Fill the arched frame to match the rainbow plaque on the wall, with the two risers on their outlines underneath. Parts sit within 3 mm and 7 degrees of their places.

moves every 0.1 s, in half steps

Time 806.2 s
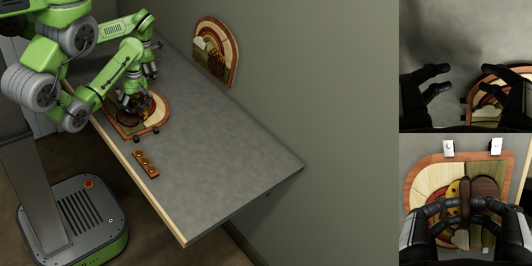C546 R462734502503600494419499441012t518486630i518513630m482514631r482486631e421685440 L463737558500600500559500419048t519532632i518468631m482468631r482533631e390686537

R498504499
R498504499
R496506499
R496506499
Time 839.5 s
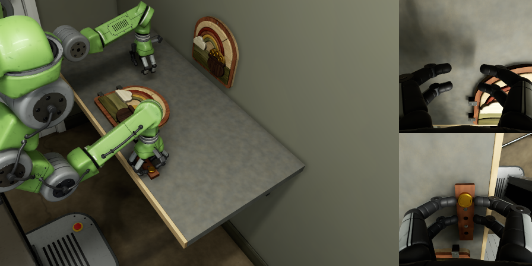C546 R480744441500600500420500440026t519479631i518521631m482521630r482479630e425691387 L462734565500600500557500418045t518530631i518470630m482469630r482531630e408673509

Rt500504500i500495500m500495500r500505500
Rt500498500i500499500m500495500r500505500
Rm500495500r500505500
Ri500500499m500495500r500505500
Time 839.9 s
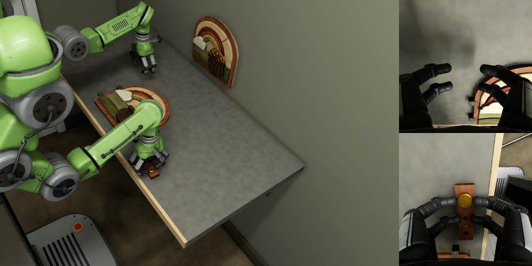C546 R480744440500600500420500440024t519479631i518519631m482514630r482485630e425691387 L462734565500600500557500418045t518530631i518470630m482469630r482531630e408673509

Rm500495500r500505500
Rm500495500r500505500
Rm500495500r500505500
Rm500495500r500505500
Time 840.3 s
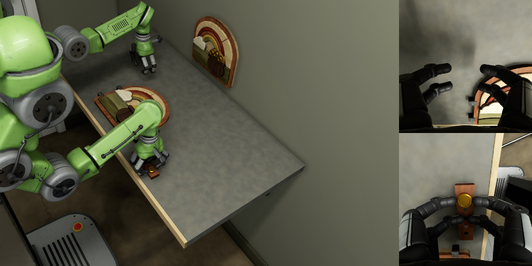C546 R480744440500600500420500440025t519478631i518519630m482509630r482490631e425691386 L462734565500600500557500418045t518530631i518470630m482469630r482531630e408673509

Rm500495500r500505500
Rt500504499i500498499m500499499r500501499
Rt500507498i500494498m500496497r500504497
Rt500509497i500491496m500493495r500507495
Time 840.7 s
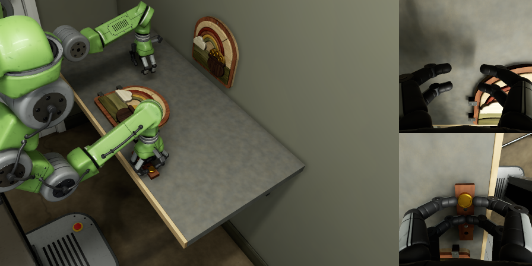C546 R480744440500600500420500440021t519481630i518518630m482506630r482493630e425691386 L462734565500600500557500418045t518530631i518470630m482469630r482531630e408673509

Ri500490496r500508495
Rt499507497m500493496
Ri500490496r500507496
hold
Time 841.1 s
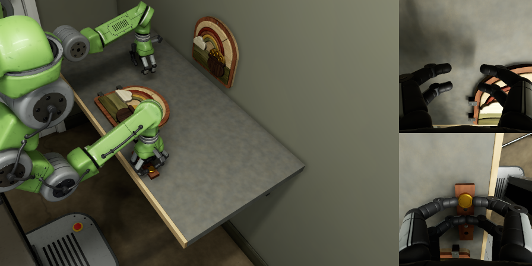C546 R480744441500600500420500440020t518482631i518518630m482506629r482494629e425691387 L462734565500600500557500418045t518530631i518470630m482469630r482531630e408673509

hold
R499492497
R499484497
R499478497
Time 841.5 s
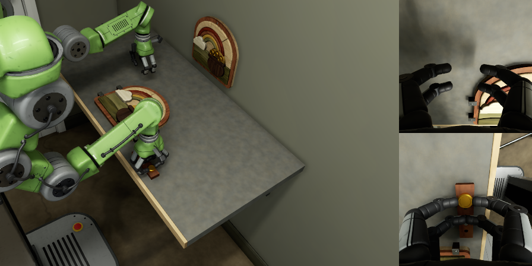C546 R480742440500600500420500440020t518482631i518518630m482506629r482494629e425690387 L462734565500600500557500418045t518530631i518470630m482469630r482531630e408673509

R498478499
R497480509
R493482521
R487474544
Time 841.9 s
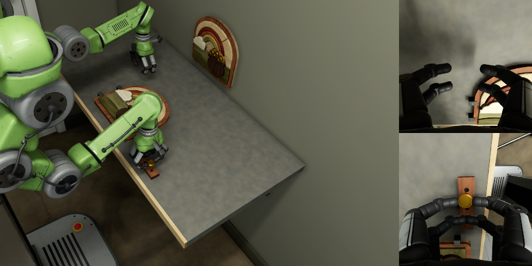C546 R479738444500600500420500440020t518482631i518518630m482506629r482494629e427689388 L462734565500600500557500418045t518530631i518470630m482469630r482531630e408673509

R481470565
R475480591
R469492608
R466498615
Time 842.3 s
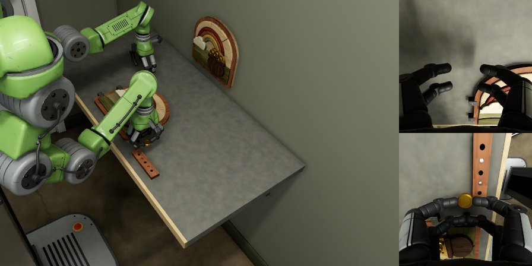C546 R473734464500600499420500440020t518482631i518518630m482506629r482494629e434688398 L462734565500600500557500418045t518530631i518470630m482469630r482531630e408673509

R465498617
R465498617
R466498615
R468498616i499491496
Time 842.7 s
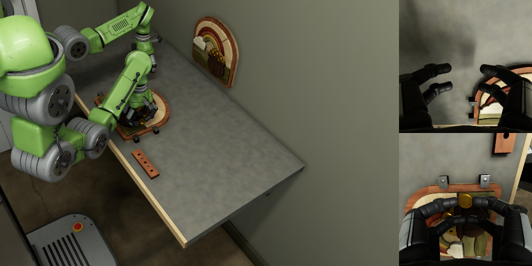C546 R466734490500600499420499440020t518482631i518518630m482506629r482494629e439686417 L462734565500600500557500418045t518530631i518470630m482469630r482531630e408673509

R468498614i499491496
R471498602i499490496
R475498582504502501500i498490496
R483502555i498490496
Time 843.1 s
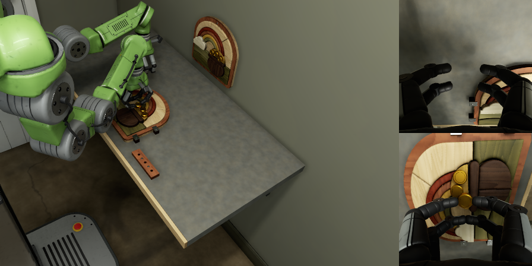C546 R460734511500600499420499441020t518482631i518518630m482506629r482494629e441681436 L462734565500600500557500418045t518530631i518470630m482469630r482531630e408673509

R491502533i498491496
R497502514503500499500i498491496
Ri498490496
Ri498490496
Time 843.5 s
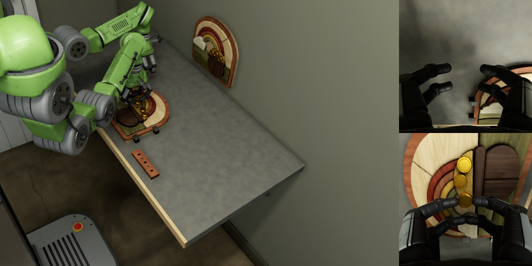C546 R460735514500600500419500441020t518482631i518518630m482506629r482494629e441680440 L462734565500600500557500418045t518530631i518470630m482469630r482531630e408673509

Ri498490496
Ri498491496
Ri498491496
R499500496i498490496
R499504496500502500500i498490496
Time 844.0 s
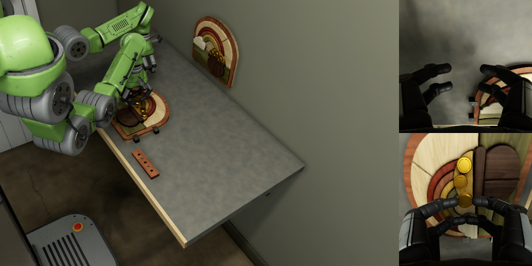C546 R460735514500600500419500441020t518482631i518518630m482506629r482494629e441680439 L462734565500600500557500418045t518530631i518470630m482469630r482531630e408673509

R499506496i498490496
R499508496i497490496
R501508498i497491496
R501508498i497491496
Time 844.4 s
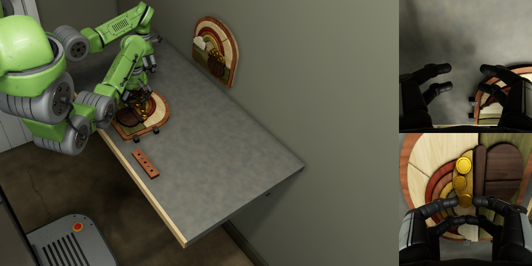C546 R460737514500600500419500441020t518482631i518518630m482506629r482494629e441681439 L462734565500600500557500418045t518530631i518470630m482469630r482531630e408673509

R499506497i497490496
R499504497i497490495
R499504497i497490495
R499506497i497490496
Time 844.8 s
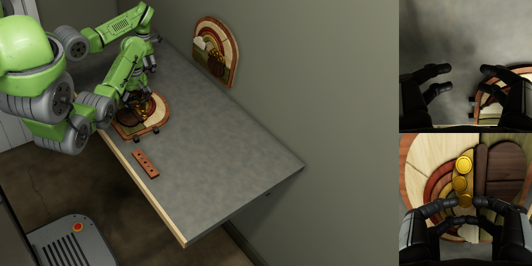C546 R460739514500600500419500441020t518482631i518518630m482506629r482494629e441681439 L462734565500600500557500418045t518530631i518470630m482469630r482531630e408673509

R499506496i497491496
Ri497491496
Ri497491496
Ri497490496
Ri497490496
Rt500503498i498495498m500496498r500504498
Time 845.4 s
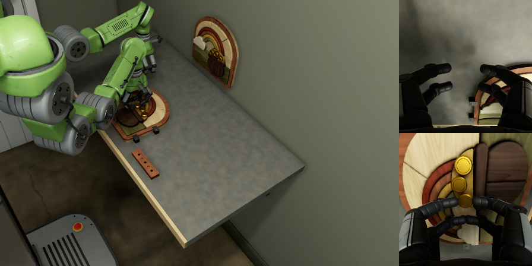C546 R460739514500600500419500441020t518482631i518518630m482506629r482494629e440681439 L462734565500600500557500418045t518530631i518470630m482469630r482531630e408673509

Rt500501500i500499500m500499500r500501500
Rt500499500i500501500m500501500r500499500
Rt500498500i500502500m500502500r500498500
Ri500502500m500502500r500498500
Rt500497500i500503500m500503500r500497500
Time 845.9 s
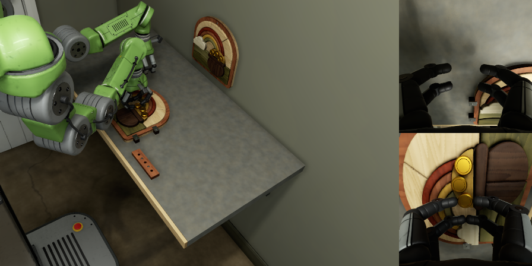C546 R460739514500600500419500441024t518480631i518520631m482508630r482492630e441681439 L462734565500600500557500418045t518530631i518470630m482469630r482531630e408673509

Rt500495499i500507499m500511500r500489500
Rt501497500i500508500m500512501r500488501
Rt501500500i500505500
Rt501503500i500500501
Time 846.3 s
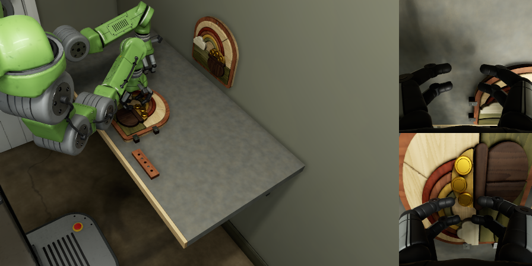C546 R460739514500600500419500441034t518476631i518526630m482517630r482483630e441681439 L462734565500600500557500418045t518530631i518470630m482469630r482531630e408673509

Ri500498500m500503500r500497500
hold
Ri500498500
Ri500498500
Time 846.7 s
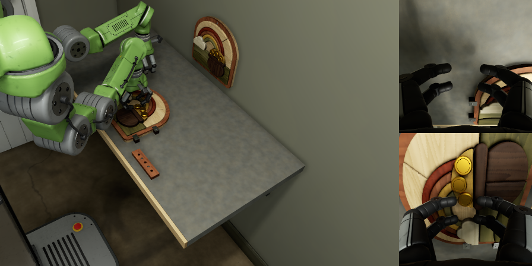C546 R460739514500600500419500441030t519479630i518525630m482521631r482479631e441681439 L462734565500600500557500418045t518530631i518470630m482469630r482531630e408673509

hold
R501496498
R499492497i500499500
R499488497i500498500
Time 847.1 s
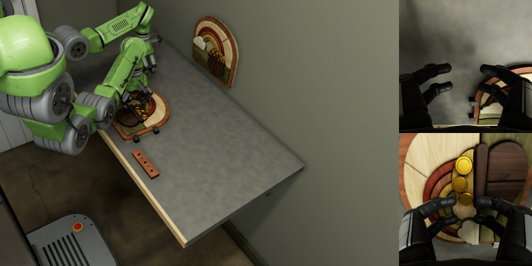C546 R460739514500600500419500441029t519479630i518523630m482521631r482479631e441681439 L462734565500600500557500418045t518530631i518470630m482469630r482531630e408673509

R499482497t500494500i500505500m500506500r500494500
R499474497t500488501i500511502m500512501r500488501
R498466493t500486507i500516510m500517509r500483509
R497458484t500486512i500514512m500512511r500488511
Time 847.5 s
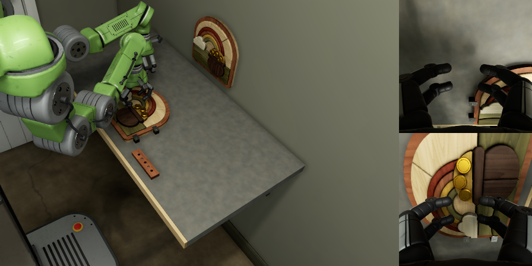C546 R460735514500600500419500441042t519471631i518529632m482528631r482472631e440680439 L462734565500600500557500418045t518530631i518470630m482469630r482531630e408673509

R495448473i500509509m500510510r500490510
R495442460
R493444453t500496502
R492446451t500499500
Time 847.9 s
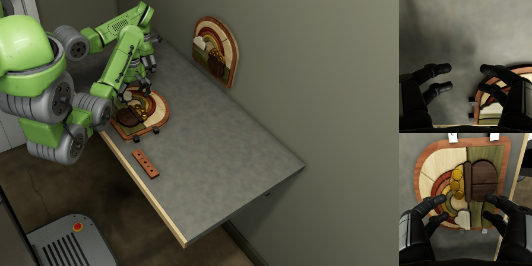C546 R458722507500600501419501442066t519459643i518541642m482541643r482459643e439678433 L462734565500600500557500418045t518530631i518470630m482469630r482531630e408673509

R492456457
R494468468t500501499
R496482482
hold
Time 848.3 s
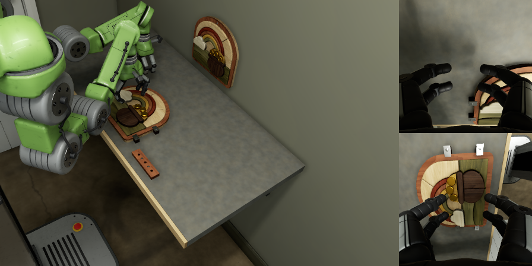C546 R457715500500600500419501441066t519459642i518541642m482541643r482459643e438675428 L462734565500600500557500418045t518530631i518470630m482469630r482531630e408673509

R499500496
hold
R499498496
hold
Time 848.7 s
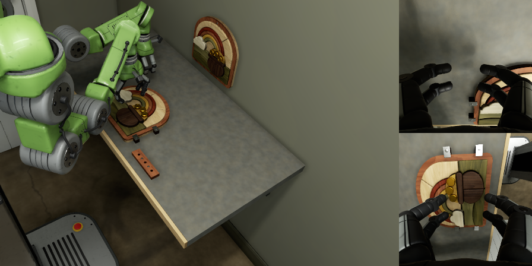C546 R457715500500600500419500441066t519459642i518541642m482541643r482459643e438675428 L462734565500600500557500418045t518530631i518470630m482469630r482531630e408673509

hold
hold
hold
hold
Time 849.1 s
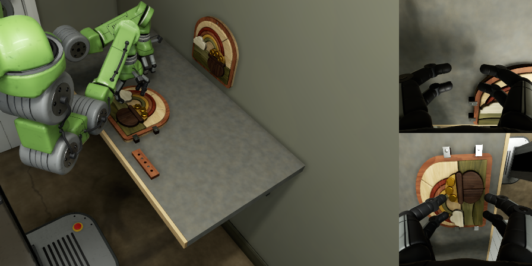C546 R457715500500600500419500441066t519459642i518541642m482541643r482459643e438675428 L462734565500600500557500418045t518530631i518470630m482469630r482531630e408673509

hold
hold
hold
hold
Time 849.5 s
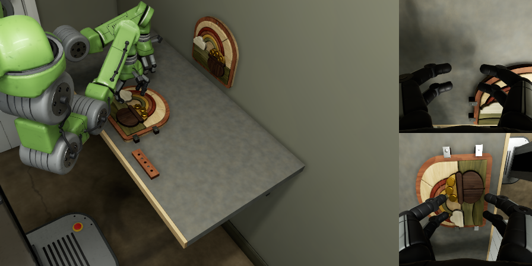C546 R457715500500600500419500441066t519459642i518541642m482541643r482459643e438675428 L462734565500600500557500418045t518530631i518470630m482469630r482531630e408673509

done
